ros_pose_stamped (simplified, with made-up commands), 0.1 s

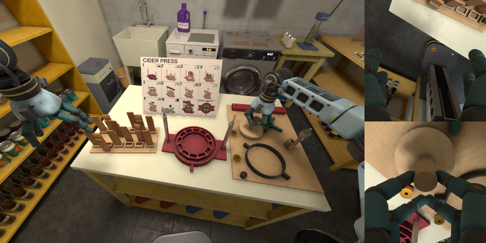R 536 -391 938, -1 0 -100, -81 -59 1, 22, tips 19 -19 130, 19 19 131, -19 5 126, -19 -5 126. L 420 301 1107, 0 0 -100, 25 -97 0, 112, tips 19 66 131, 19 -66 131, -19 -66 131, -19 66 131. Base. Head -6 48. Camera 133 -9 1425, 67 -7 -74, -11 -99 0
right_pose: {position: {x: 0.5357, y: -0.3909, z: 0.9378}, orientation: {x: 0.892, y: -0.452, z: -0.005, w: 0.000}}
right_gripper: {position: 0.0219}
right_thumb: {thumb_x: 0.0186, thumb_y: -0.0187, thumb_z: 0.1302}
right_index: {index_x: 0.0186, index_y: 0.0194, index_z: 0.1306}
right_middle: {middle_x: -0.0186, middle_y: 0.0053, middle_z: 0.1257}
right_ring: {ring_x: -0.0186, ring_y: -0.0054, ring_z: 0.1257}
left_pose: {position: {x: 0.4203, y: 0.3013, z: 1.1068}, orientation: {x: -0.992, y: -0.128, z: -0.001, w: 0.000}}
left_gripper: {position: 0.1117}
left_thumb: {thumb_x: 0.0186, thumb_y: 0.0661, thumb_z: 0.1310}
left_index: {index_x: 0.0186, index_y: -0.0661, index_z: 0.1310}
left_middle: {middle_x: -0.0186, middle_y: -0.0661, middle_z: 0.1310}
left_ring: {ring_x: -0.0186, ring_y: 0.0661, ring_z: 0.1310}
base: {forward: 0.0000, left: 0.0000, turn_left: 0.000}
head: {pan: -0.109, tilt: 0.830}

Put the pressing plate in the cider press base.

right_pose: {position: {x: 0.5450, y: -0.3522, z: 0.9750}, orientation: {x: 0.898, y: -0.441, z: -0.006, w: 0.000}}
right_gripper: {position: 0.0072}
right_thumb: {thumb_x: 0.0186, thumb_y: 0.0020, thumb_z: 0.1219}
right_index: {index_x: 0.0186, index_y: -0.0125, index_z: 0.1146}
right_middle: {middle_x: -0.0186, middle_y: -0.0095, middle_z: 0.1174}
right_ring: {ring_x: -0.0186, ring_y: 0.0094, ring_z: 0.1174}
left_pose: {position: {x: 0.4197, y: 0.3013, z: 1.1070}, orientation: {x: -0.992, y: -0.128, z: -0.001, w: 0.000}}
